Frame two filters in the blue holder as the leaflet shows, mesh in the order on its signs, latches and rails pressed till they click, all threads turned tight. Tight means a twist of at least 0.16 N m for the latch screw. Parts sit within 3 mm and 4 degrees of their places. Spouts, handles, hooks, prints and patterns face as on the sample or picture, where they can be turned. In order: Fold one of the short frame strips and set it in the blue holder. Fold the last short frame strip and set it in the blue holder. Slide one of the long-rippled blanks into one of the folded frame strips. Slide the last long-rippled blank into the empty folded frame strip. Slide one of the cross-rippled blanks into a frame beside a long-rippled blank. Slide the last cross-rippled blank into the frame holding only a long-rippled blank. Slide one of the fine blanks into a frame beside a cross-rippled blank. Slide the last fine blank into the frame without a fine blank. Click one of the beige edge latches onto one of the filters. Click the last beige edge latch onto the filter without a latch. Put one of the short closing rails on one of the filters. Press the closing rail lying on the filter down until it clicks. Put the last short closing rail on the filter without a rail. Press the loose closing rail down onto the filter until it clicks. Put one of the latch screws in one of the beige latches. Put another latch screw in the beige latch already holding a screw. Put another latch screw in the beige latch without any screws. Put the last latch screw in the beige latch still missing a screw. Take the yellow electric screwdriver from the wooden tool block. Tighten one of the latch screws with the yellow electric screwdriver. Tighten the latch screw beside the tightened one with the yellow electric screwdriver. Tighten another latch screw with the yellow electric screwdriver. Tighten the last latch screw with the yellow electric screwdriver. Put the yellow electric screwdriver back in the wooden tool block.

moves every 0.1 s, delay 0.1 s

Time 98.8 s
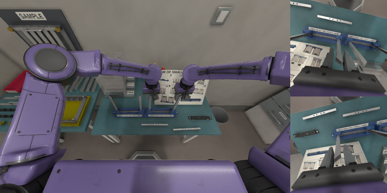C555 R555624337500600501400500500032e601526279 L509624337499600500400499500032e440536301 E500555

R500468499 L500467499
hold
R500497501
hold
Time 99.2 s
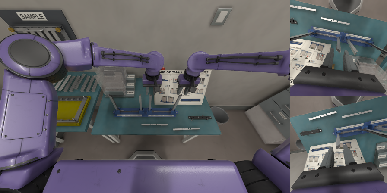C555 R555613337500600501400500500032e602524276 L509613337499600500400499500032e439532299 E500555

hold
B501500500
B509500500
B524500500
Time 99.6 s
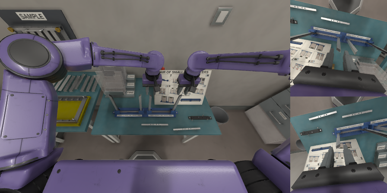C555 R555613337500600501400500500032e601524277 L509613337499600500400499500032e439532300 E500555

B539500500
B550500500
B555500500
B553500500
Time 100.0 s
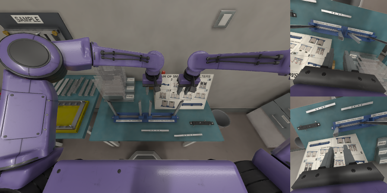C555 R555613337500600501400500500032e601524276 L509613337499600500400499500032e439532300 E500555

B544500500
B529500500
B513500500
hold
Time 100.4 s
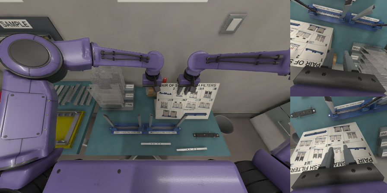C555 R555614336500600501400500500032e601524274 L509614336499600499400499500032e439532297 E500555

hold
hold
hold
hold
